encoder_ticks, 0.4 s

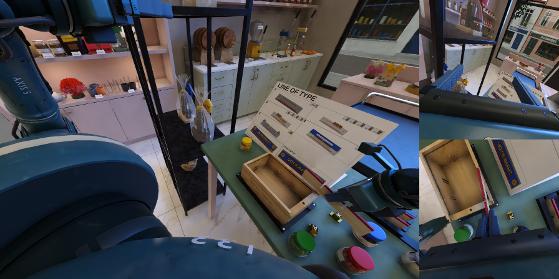R joints 51 31 -44 114 -117 99 5, 452 -91 120, 21 32 -92, 83 -55 0, 3. L joints 8 76 71 143 -102 92 44, 300 381 494, 99 10 -7, 11 -99 8, 110. Torso joints 407. Base. Head 39 40. Camera 95 53 484, 60 48 -65, 63 -78 0
2627,2402,1552,3345,718,3180,2102,3,2144,2909,2855,3674,889,3094,2552,110,407,0,0,2048,2488,2506

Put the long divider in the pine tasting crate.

2685,2233,1454,3268,631,3187,2228,0,2144,2909,2855,3675,889,3093,2552,110,407,0,0,2048,2488,2506
